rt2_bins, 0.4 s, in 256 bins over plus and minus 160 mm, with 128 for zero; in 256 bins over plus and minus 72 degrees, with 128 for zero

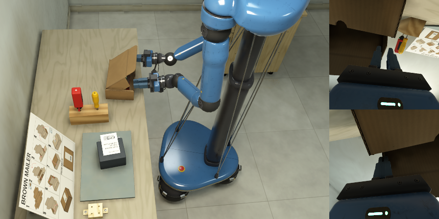R 479 -103 110, 99 9 -8, -9 99 6, 2. L 411 87 116, 97 23 -8, -23 97 -3, 20. Base. Camera 184 1304 1463, 3 -62 -78, -99 -14 7

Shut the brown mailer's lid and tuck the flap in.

0 128 128 128 128 128 128 255 124 153 175 157 153 142 141 128 128 128
